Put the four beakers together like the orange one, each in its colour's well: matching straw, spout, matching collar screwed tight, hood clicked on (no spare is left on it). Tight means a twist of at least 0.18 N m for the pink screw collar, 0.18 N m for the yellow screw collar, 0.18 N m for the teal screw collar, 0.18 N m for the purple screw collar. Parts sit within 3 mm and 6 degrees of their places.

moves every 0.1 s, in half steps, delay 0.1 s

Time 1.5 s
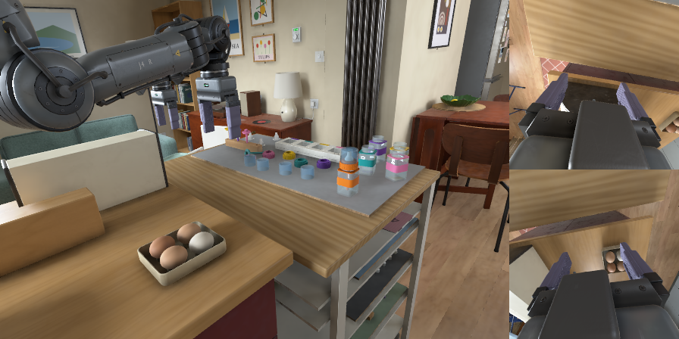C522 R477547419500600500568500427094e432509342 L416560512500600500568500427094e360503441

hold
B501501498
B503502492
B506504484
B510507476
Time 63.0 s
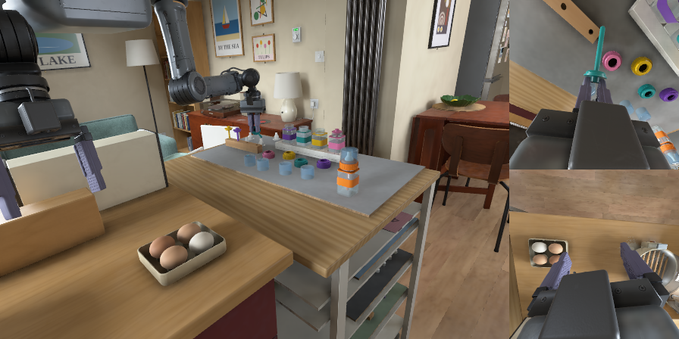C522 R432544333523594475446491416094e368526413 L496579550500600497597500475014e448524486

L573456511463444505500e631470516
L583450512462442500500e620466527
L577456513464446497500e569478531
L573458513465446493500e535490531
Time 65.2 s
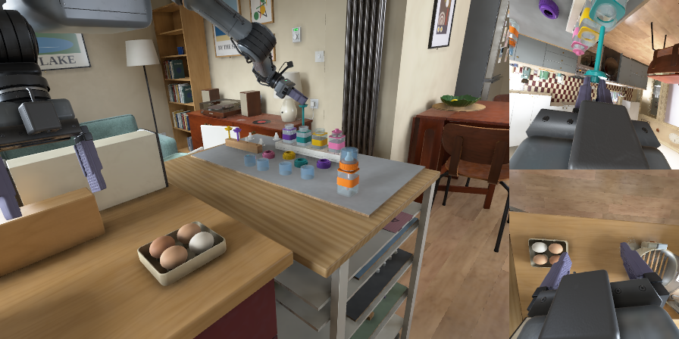C522 R432544333523594475446491416094e368526413 L549555561575557466541500591014e502496493

L500574502
L500566502
L500546500
L500522500
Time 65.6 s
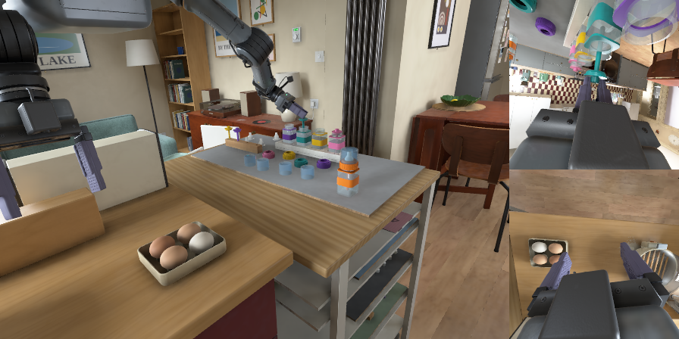C522 R432544333523594475446491416094e368526413 L549571561575557466541500591014e499499499

L500506500
hold
hold
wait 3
L500512500
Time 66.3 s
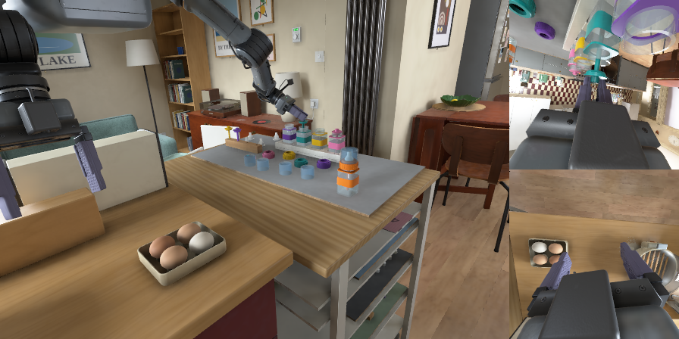C522 R432544333523594475446491416094e368526413 L549571561575557467541500591014e499499499

L500526500
L498526500
L500520500
L500514500
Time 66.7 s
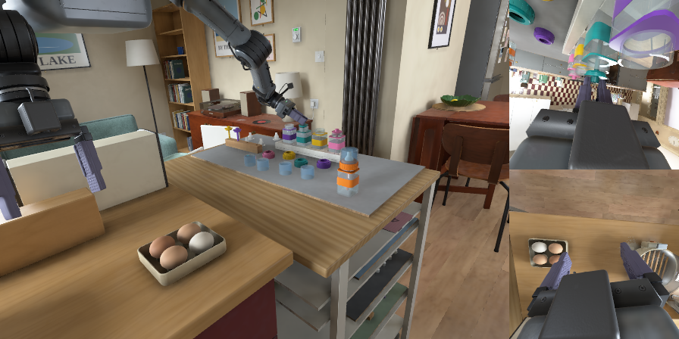C522 R432544333523594475446491416094e368526413 L549576561575557466541500591014e498500501

L500508500
L500504500
hold
hold
L500502500500500500517
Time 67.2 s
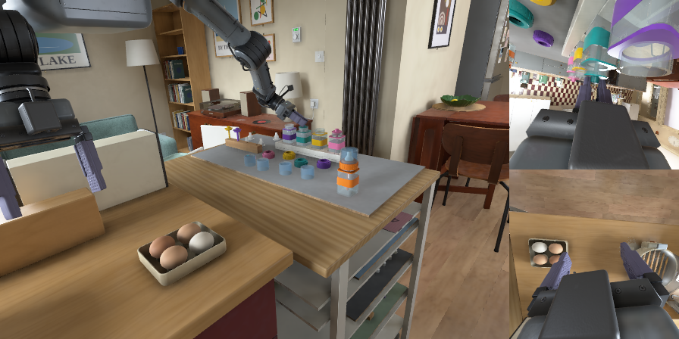C522 R432544333523594475446491416094e368526413 L549578561575557467541500591014e498501502

hold
hold
hold
hold
hold
